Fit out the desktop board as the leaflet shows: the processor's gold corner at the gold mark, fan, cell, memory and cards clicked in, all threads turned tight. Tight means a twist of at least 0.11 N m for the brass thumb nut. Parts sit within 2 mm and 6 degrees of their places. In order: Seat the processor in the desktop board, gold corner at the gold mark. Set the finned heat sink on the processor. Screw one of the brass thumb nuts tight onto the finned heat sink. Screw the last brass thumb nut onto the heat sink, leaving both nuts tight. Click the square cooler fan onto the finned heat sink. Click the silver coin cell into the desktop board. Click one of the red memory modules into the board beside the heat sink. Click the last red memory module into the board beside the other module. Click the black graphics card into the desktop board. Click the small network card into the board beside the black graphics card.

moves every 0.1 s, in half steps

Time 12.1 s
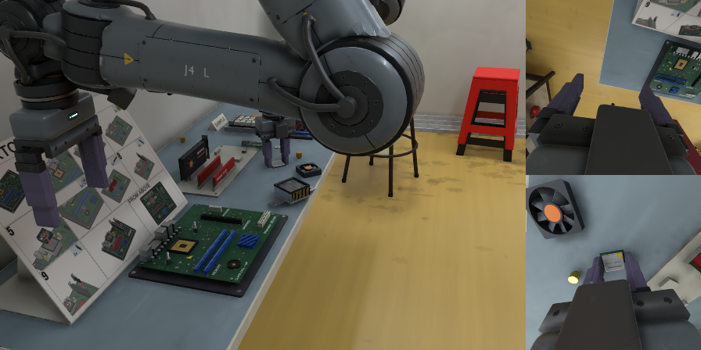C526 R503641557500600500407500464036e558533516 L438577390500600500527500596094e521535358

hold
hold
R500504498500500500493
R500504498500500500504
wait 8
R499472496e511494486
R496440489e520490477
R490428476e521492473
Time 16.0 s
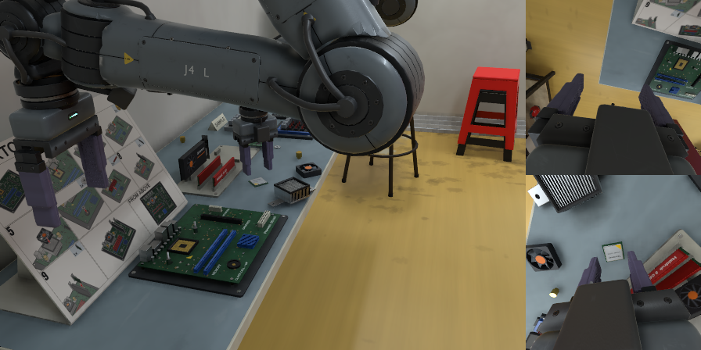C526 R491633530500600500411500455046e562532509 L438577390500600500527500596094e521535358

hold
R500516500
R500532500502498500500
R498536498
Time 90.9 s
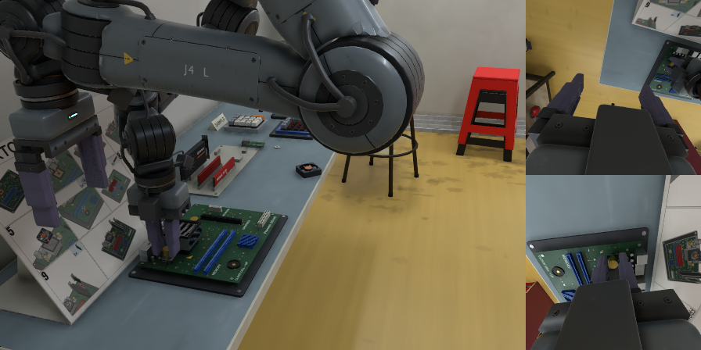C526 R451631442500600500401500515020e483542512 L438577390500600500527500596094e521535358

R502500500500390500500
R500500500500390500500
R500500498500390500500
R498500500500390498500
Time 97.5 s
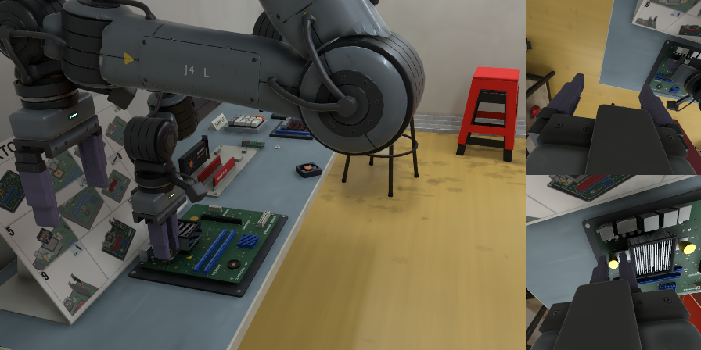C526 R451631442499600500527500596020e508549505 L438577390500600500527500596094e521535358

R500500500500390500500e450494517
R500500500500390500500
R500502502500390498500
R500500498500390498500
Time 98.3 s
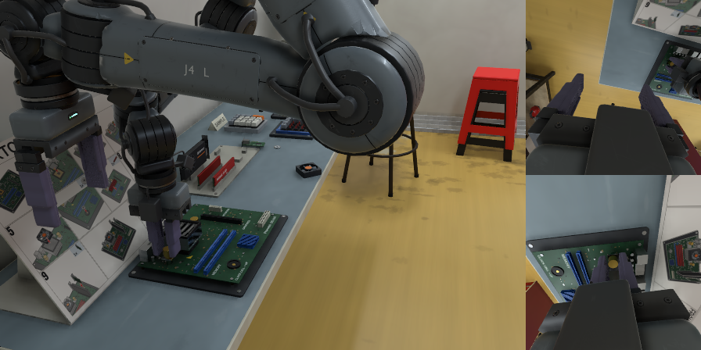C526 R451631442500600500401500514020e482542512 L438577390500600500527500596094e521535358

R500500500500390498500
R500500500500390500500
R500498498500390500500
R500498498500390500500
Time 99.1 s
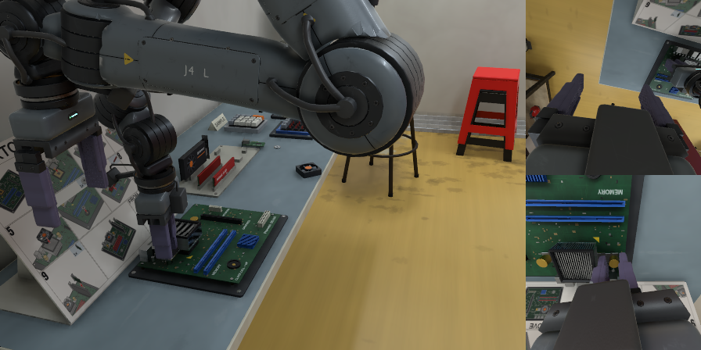C526 R451631442500600500497500400020e456527509 L438577390500600500527500596094e521535358

R500500498500390500500
R500498500500390500500
R498498502500398500480
R500500502500436498500
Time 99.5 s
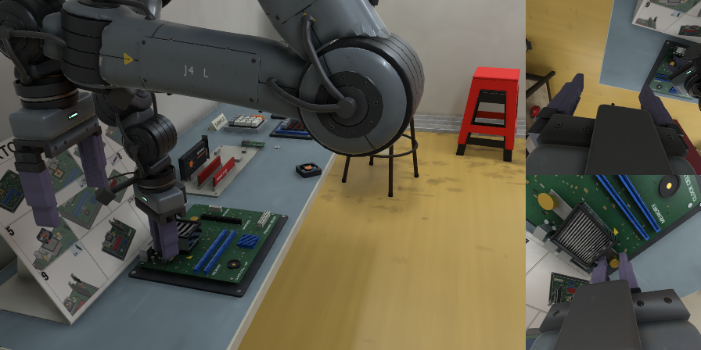C526 R451631442500600500568501427020e447518504 L438577390500600500527500596094e521535358

hold
R502500498500498500500
hold
R500500502500500500500
hold
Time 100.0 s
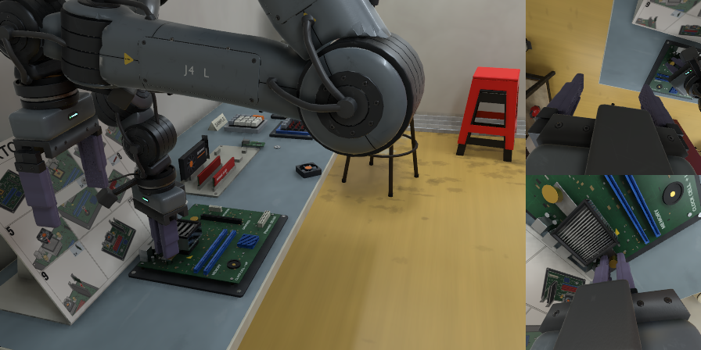C526 R451631442500600500571500429014e446517503 L438577390500600500527500596094e521535358

hold
R500500502500548500500
R500500502500594500500
R500500500500610500500
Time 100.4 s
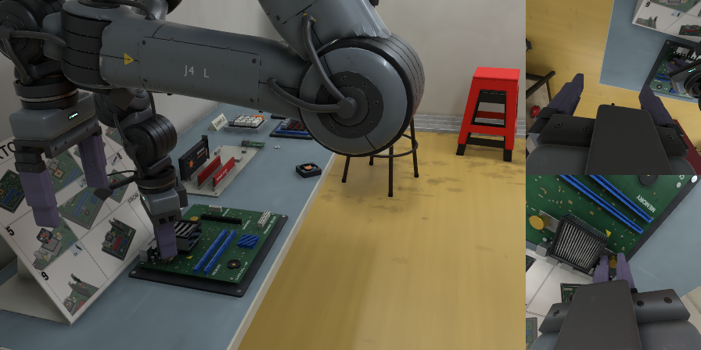C526 R451631442500600500533500406014e450521506 L438577390500600500527500596094e521535358

R500500500500612500500
R500500500500612500500
R498500500500612500500
R498500500500612500500e546532515
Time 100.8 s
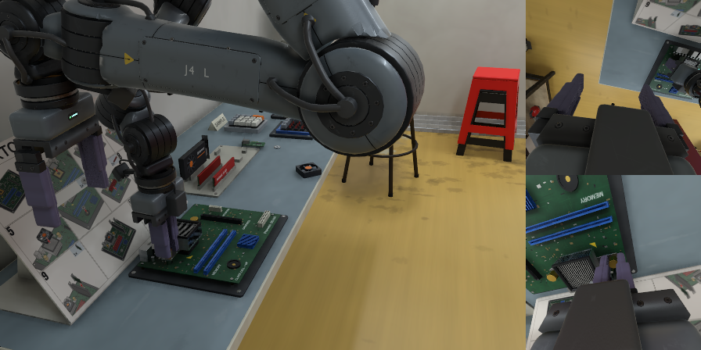C526 R451631442500600500460500408014e460530510 L438577390500600500527500596094e521535358

R498500500500612500500
R498500500500612500500
R498500500500612500500
R498500500500612500500
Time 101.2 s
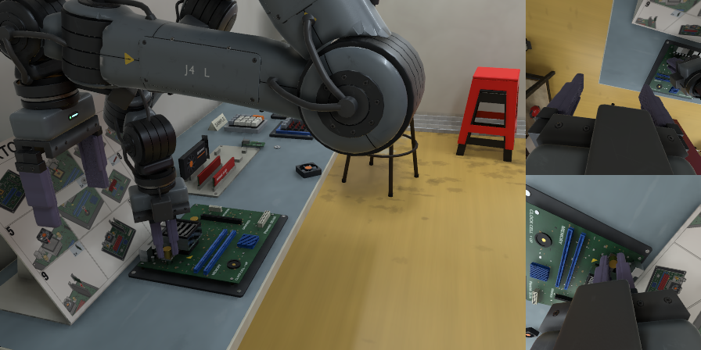C526 R452631442500600500402500479014e472537512 L438577390500600500527500596094e521535358

R498500500500612500500
R498500500500612500500
R498500500500612500500
R498500500500610500500
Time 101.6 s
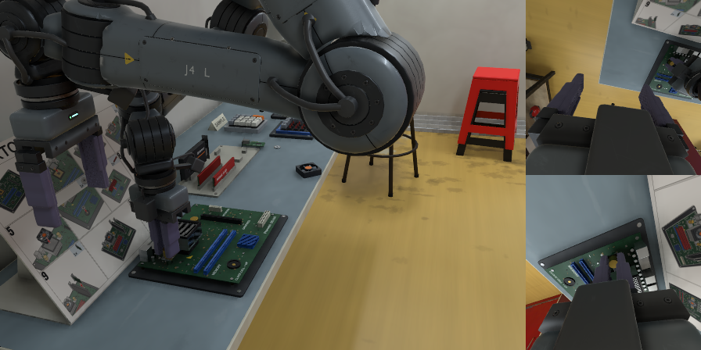C526 R452631442500600500420500559014e487544511 L438577390500600500527500596094e521535358

R498500500500610500500
R498500500500612500500e561516487
R498500500500612500500
R498500502500612500500
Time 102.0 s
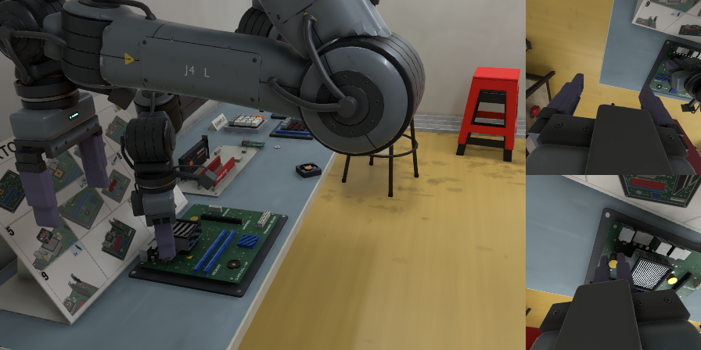C526 R452631442500600500491500600014e500548507 L438577390500600500527500596094e521535358

R498500502500612500500
R498500502500612500500
R498500502500612500500
R498500502500612500500
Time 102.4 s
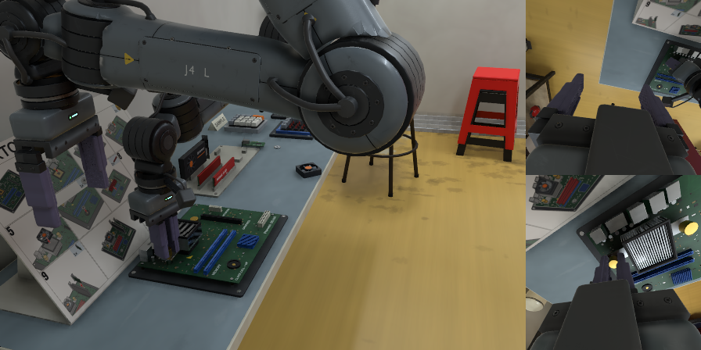C526 R451631442500600500560500580014e511549503 L438577390500600500527500596094e521535358

R498500502500612500500
R500500500500612500500e522500482
R501500496500612502500
R498500498500612502500
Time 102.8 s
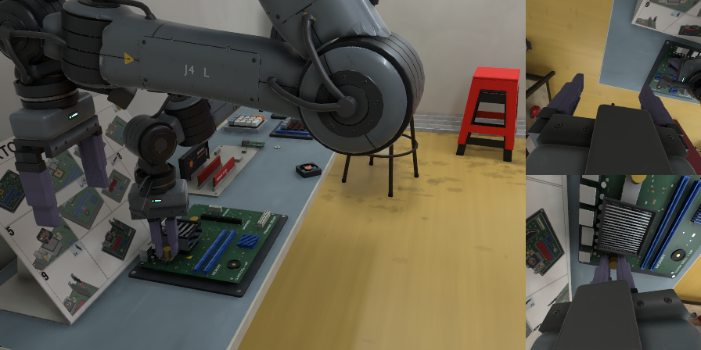C526 R452631442500600500600500497015e517549499 L438577390500600500527500596094e521535358

R499500496500612500500
R498500498500612500500
R496500497500604500500
R498500500500566500500
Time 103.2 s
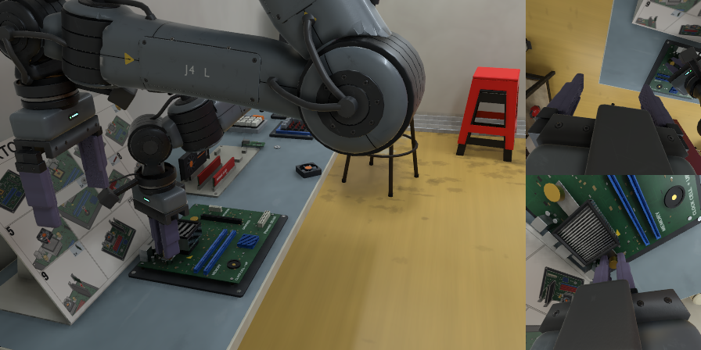C526 R452631442500600500569499428015e521549490 L438577390500600500527500596094e521535358

hold
hold
R498500500502502500510
R498500500502500500508
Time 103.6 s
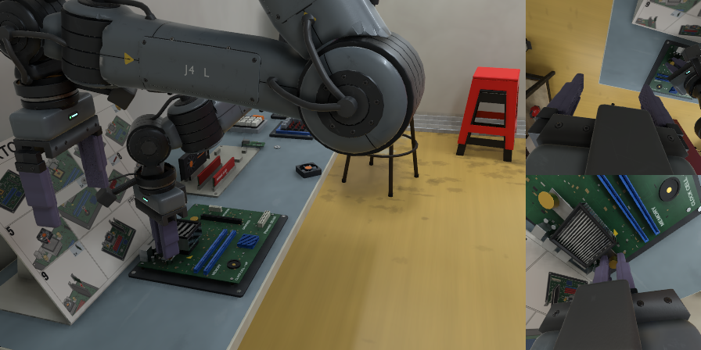C526 R452631442501600500566500425014e521548489 L438577390500600500527500596094e521535358

R498500500500500500500
hold
R500496500
R502472500
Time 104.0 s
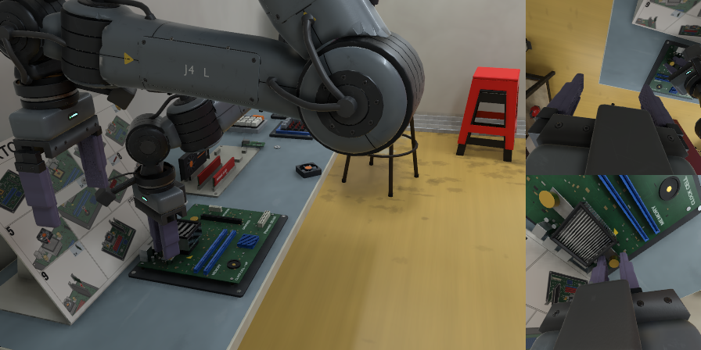C526 R451630442501600500566500425022e521548489 L438577390500600500527500596094e521535358

R500444502
R500424502
R501418504500500500500
R503416507
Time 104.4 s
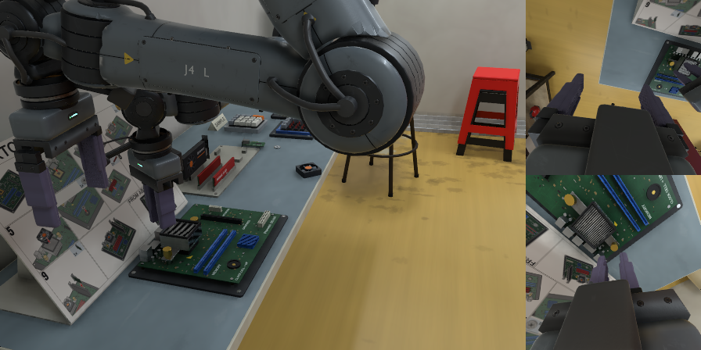C526 R452613443500600500566500425022e518549498 L438577390500600500527500596094e521535358

R504416511e471498558
R507418520500496500500
R509424526500486498500
R509442528500460498500
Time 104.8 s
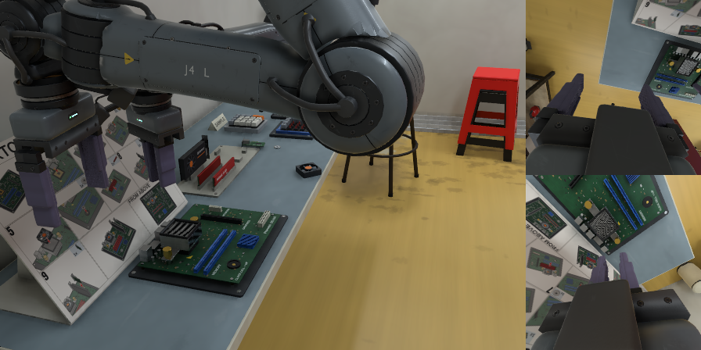C526 R453596447500600500572500431022e512548511 L438577390500600500527500596094e522535358

R507466526500432500500
R509482526500418500500
R509492526500416500500
R509502530500416500500
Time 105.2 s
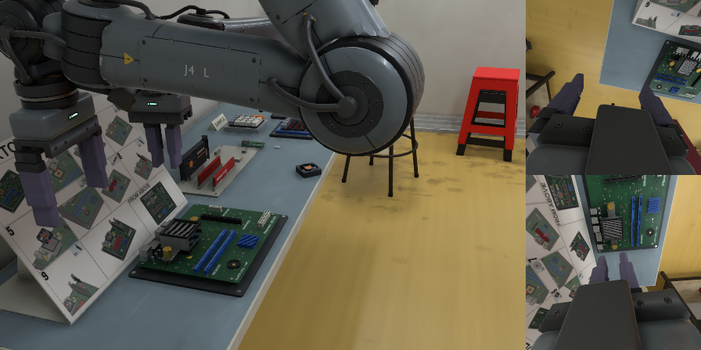C526 R455592453500600500599500485022e518547514 L438577390500600500527500596094e521535358

R510508532502414500500
R511514530502414500500
R509518528500416500500
R509524526500416500500
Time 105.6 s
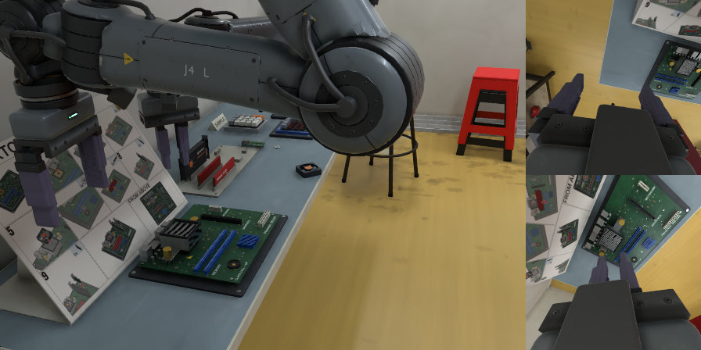C526 R457596460500600500588500547022e528546514 L438577390500600500527500596094e521535358

R509530526500418500500
R511544530500430500500
R511560530500448500500
R509572526500470500500
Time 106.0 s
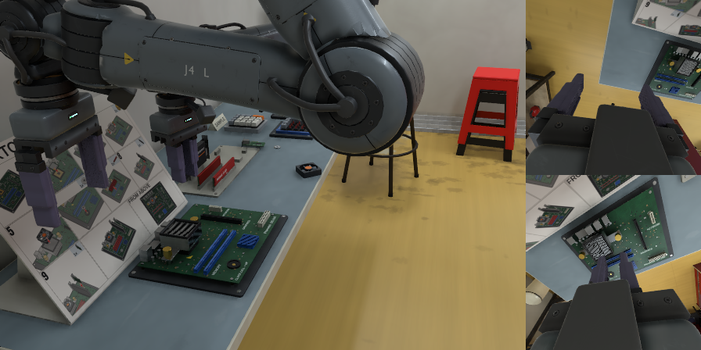C526 R459607466500600500557500582022e537544512 L438577390500600500527500596094e521535358

R505580519
R504584513
R502582509
R501572504
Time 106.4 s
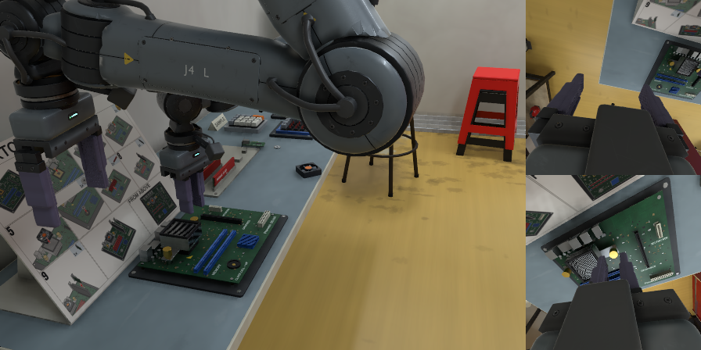C526 R460623468500600500555500583022e538544508 L438577390500600500527500596094e521535358

R500558500500500500478
R500532500
hold
R500500500
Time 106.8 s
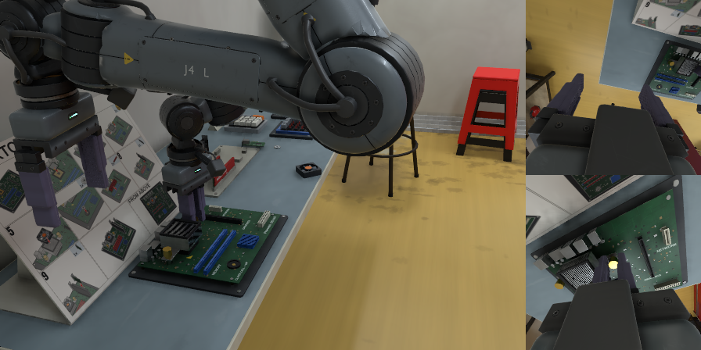C526 R460631468500600500555500583015e537545507 L438577390500600500527500596094e521535358

R500500500
hold
R500500500502508500500
R500500500502548500500
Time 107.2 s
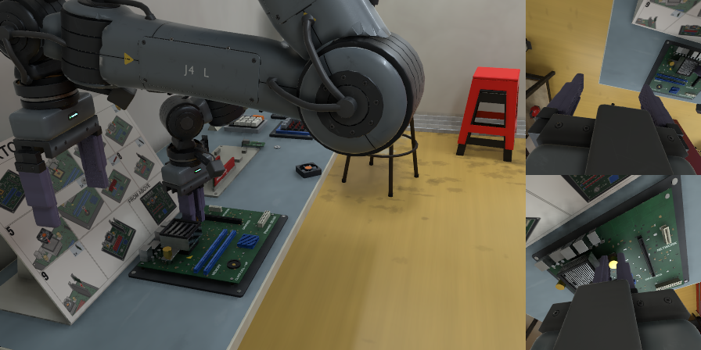C526 R460631468500600500557500582015e536545507 L438577390500600500527500596094e521535358

R500500500500588500500
R500500500498606500500e514498458
R500500500500610500500
R498500500500612500500
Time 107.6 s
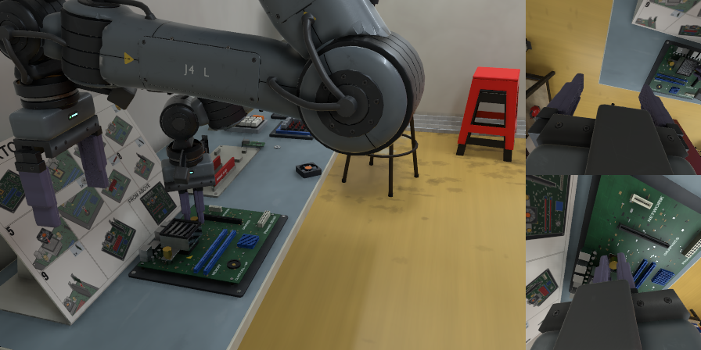C526 R460631469501600500599499513015e539545499 L438577390500600500527500596094e521535358

R498500498500612502500
R498500498502610502500
R498500498502600500500
R498500500500566500500
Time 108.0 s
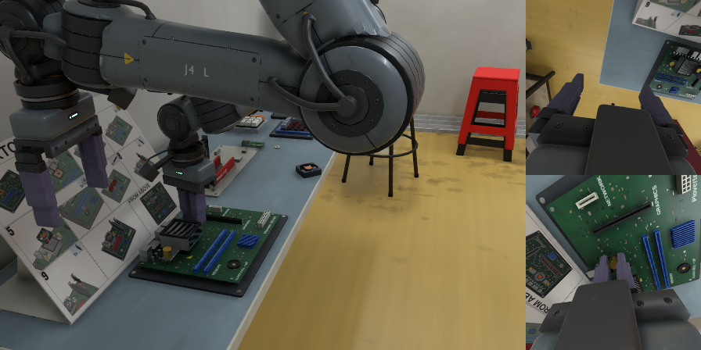C526 R461631469500600501581500441015e539544484 L438577390500600500527500596094e521535358

hold
hold
R498500500500502500510
R498500500500502500507
hold
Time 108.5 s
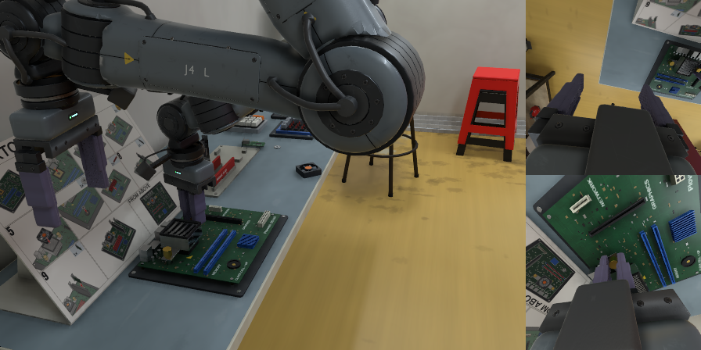C526 R461631469500600500578500437015e539544482 L438577390500600500527500596094e521535358

hold
hold
hold
R502496500
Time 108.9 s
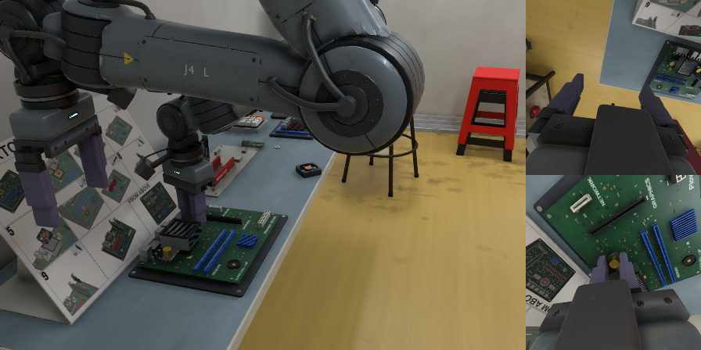C526 R460631469500600500578500437022e539544482 L438577390500600500527500596094e521535358

R503474505
R508452512500498500500
R525452531500496500500
R545466551500492500540e552484546
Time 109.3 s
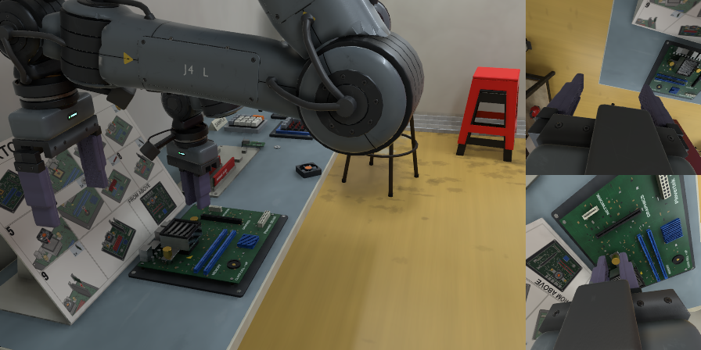C526 R464622473500600500579500439022e542543489 L438577390500600500527500596094e522535358

R562482570500478500500
R568492582500464500500
R572498584500458500500
R572502584500458500500
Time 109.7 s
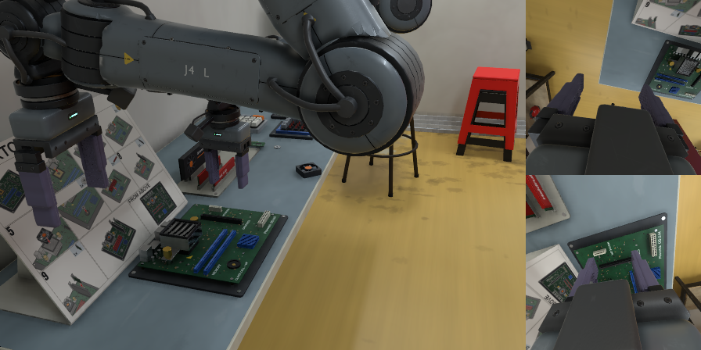C526 R479620491500600500592500462062e560534487 L438577390500600500527500596094e521535358

R574502587500460500500
R572502586502458500500e526458427
R574502587502456500500e507472438
R573502589500456500500e491488452
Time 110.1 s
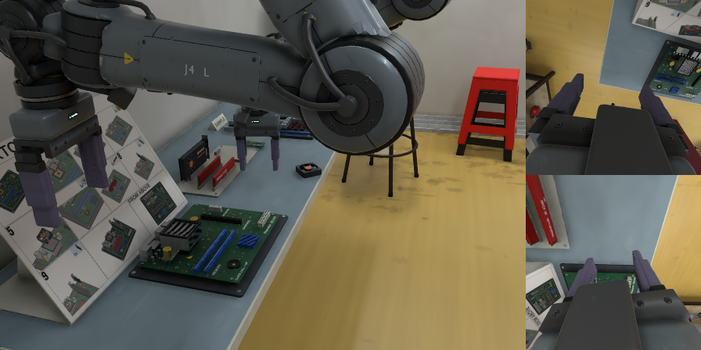C526 R495621510500600500600500493062e566525471 L438578390500600500527500596094e522535358

R574502587500456500500e493502484
R574502585500458500500e497510516
R576504585500456500500e503512537
R572506582500456500500e504512545
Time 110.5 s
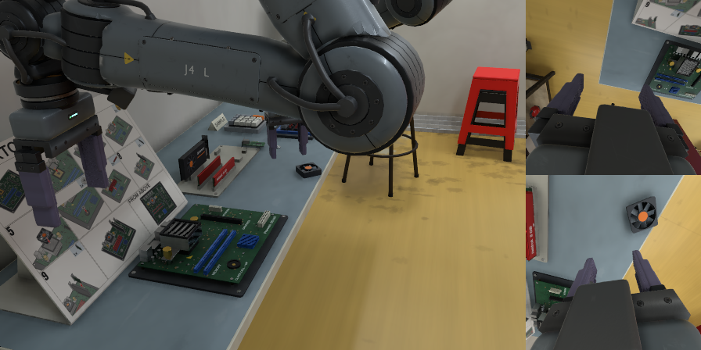C526 R512622529499600501596500527062e565527473 L438577390500600500527500596094e522535358

R564514575500470500500e505512548
R554524563500484500500e507508550
R538536546
R523542529500498498500
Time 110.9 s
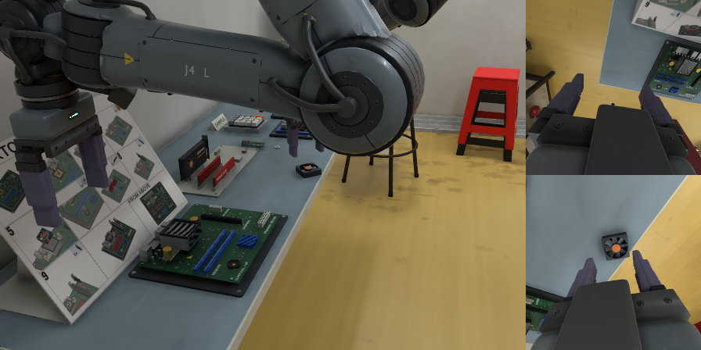C526 R522628541499600500593500537062e567528482 L438577390500600500527500596094e521535358

R510528512
R502510502500500500500
hold
hold
hold
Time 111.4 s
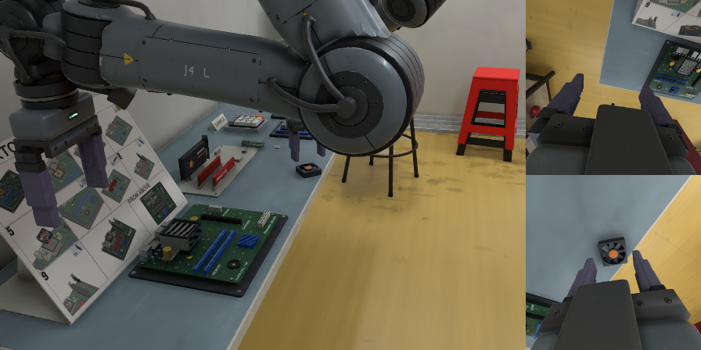C526 R523630542500600500593500538062e566529485 L438577390500600500527500596094e521535358

hold
R500516498
R500534498
R498538500
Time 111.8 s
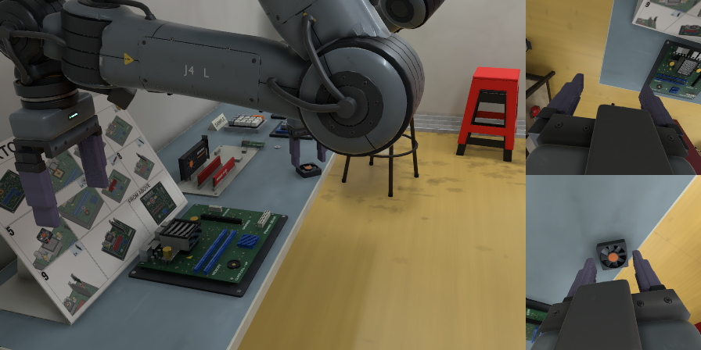C526 R523635542500600500593500538062e566530486 L438577390500600500527500596094e521535358

R498532500
R500522500
R500512500
hold
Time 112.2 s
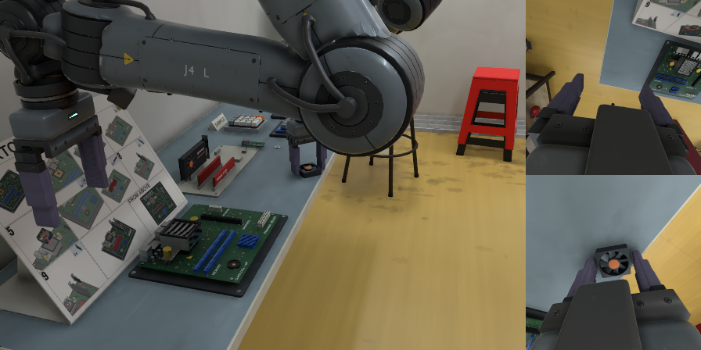C526 R522639542500600500593500538062e565531487 L438577390500600500527500596094e521535358

R500500500
R500500500500500500478
hold
hold
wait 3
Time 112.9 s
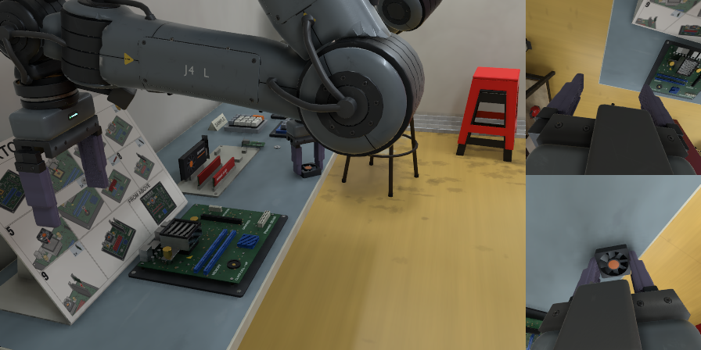C526 R522639542500600500593500538049e565531487 L438577390500600500527500596094e521535358

hold
hold
R498468498
R493436493
R485424481
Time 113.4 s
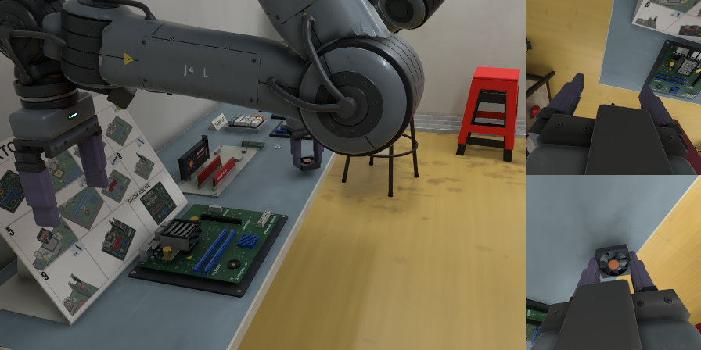C526 R522632541500600500593500538048e566529484 L438577390500600500527500596094e521535358

R471424470500498500500
R454432453500490500500
R440442440500480500500
R426456427498470500500
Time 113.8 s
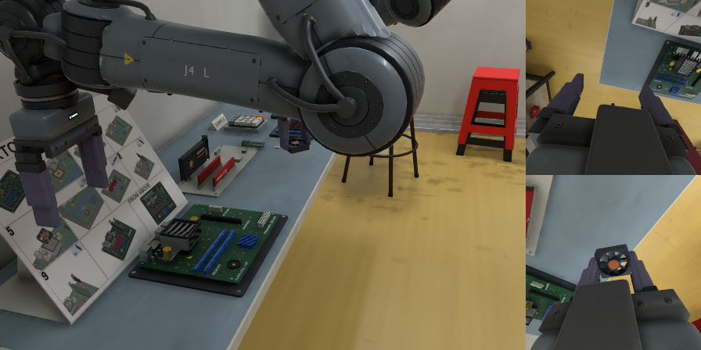C526 R513617532500600501589500545048e566527476 L438577390500600500527500596094e521535358

R420466418498466500500
R416472415500466500500
R416476415500468500500e523494553
R416480413500472500500e515504582
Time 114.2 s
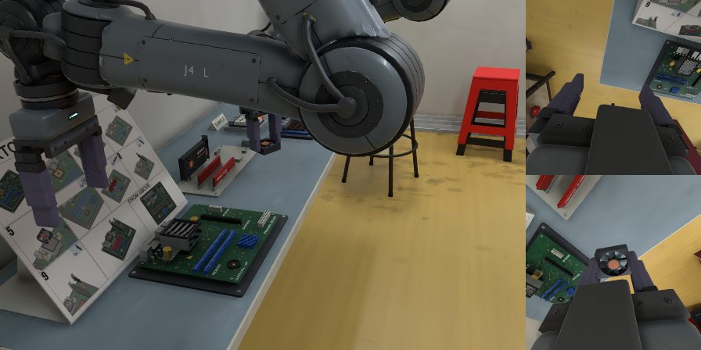C526 R497611516500600501577499564048e569526481 L438577390500600500527500596094e521535358

R419482410500476502500e496516597
R425486401498478502500e473528605
R429492398498478502500
R434498396498474500500
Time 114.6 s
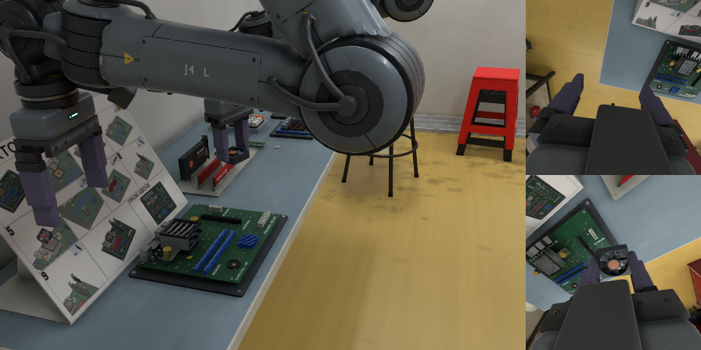C526 R478607493500600501563500578048e564531505 L438577390500600500527500596094e521535358

R436500393498468500500
R437504391498464500500
R438510397498464500500
R442520406498472502500
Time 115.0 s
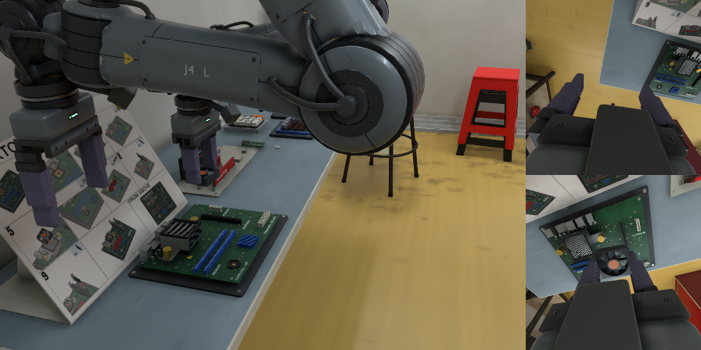C526 R464609470500600501541499591048e543542510 L438577390500600500527500596094e521535357

R452532420498480502500
R466546443500490500500
R477556459
R488550479
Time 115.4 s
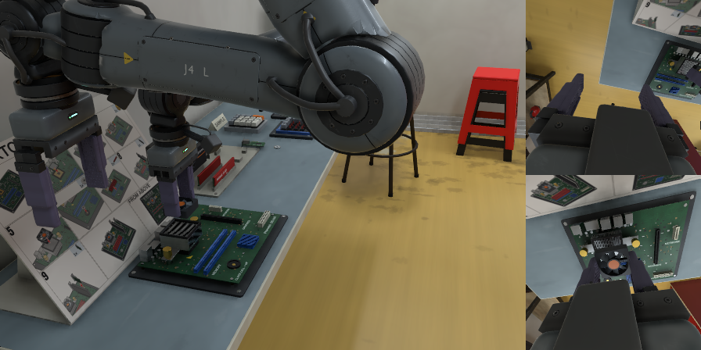C526 R456618456500600501532499595048e526547509 L438577390500600500527500596094e521535357

R495538493
R498520498
R500506500
hold
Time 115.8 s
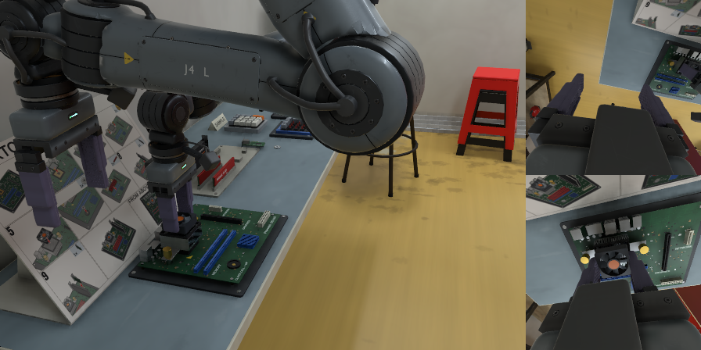C526 R456623455500600500532500595048e523547510 L438577390500600500527500596094e521535358

hold
hold
R500506500500498500500
R500512500
R500516500
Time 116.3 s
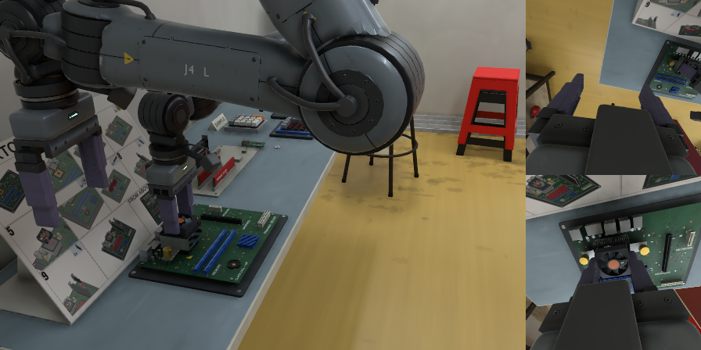C526 R456625455500600500531500595048e523547510 L438577390500600500527500596094e522535358

R500518500
R500520500498500500500
R500528500
hold
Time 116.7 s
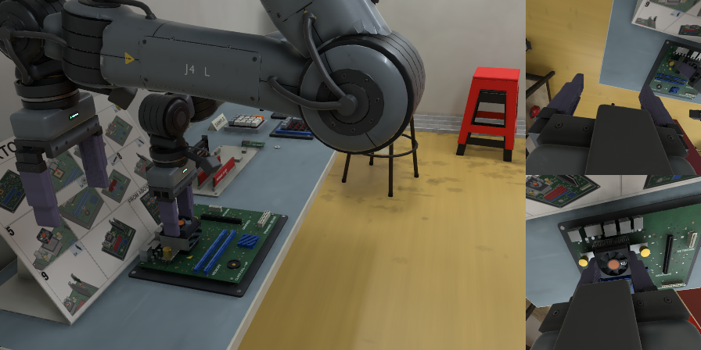C526 R456626455500600500531500595048e522547510 L438578391500600500527500596094e522535358

hold
hold
hold
R500512500
R500500500
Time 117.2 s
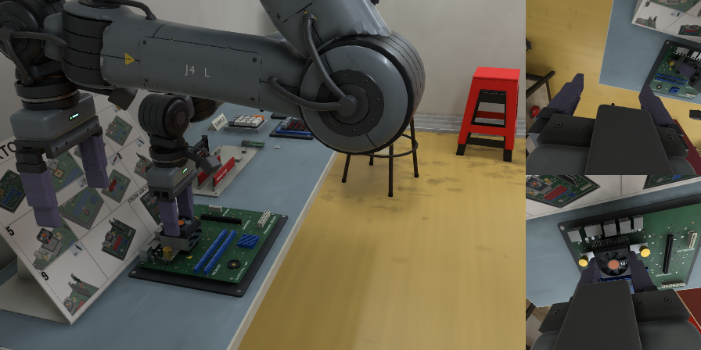C526 R456626455500600500531500595048e523547510 L438578390500600500527500596094e522535358

R500498500
hold
hold
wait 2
R500500498500498500511
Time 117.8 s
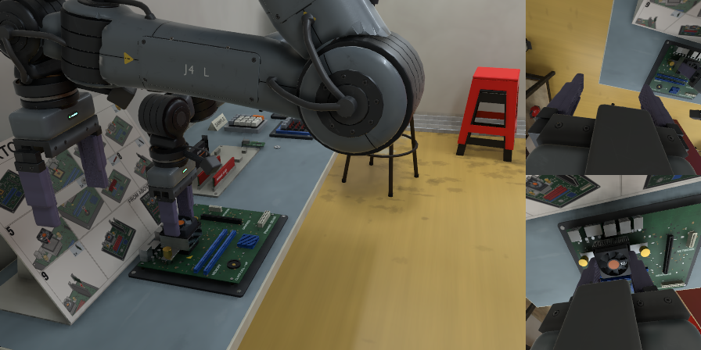C526 R456626455500600500531500595048e523547510 L438577390500600500527500596094e521535358

hold
hold
hold
hold
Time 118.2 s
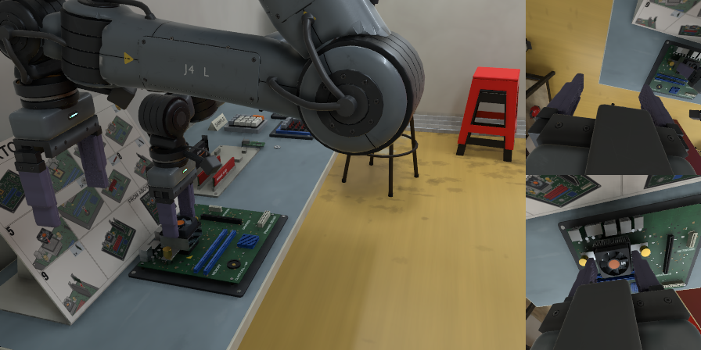C526 R456625455500600500531500595059e523547510 L438577390500600500527500596094e521535358

R500500502500500500500
R500496502
R501472504
R504448511
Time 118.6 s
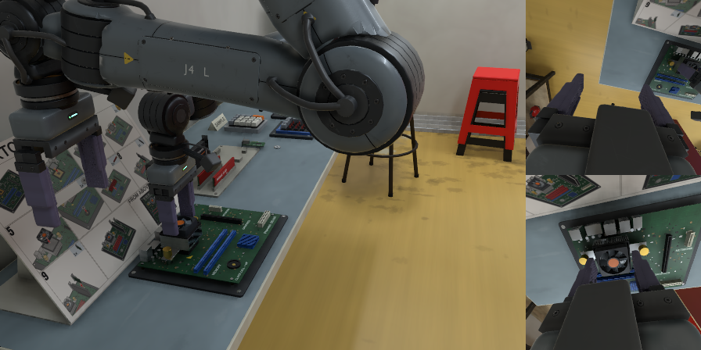C526 R456623456500600500531500595059e524547510 L438577390500600500527500596094e522535358

R512444533
R522456559500500500471
R532476581
R536492594
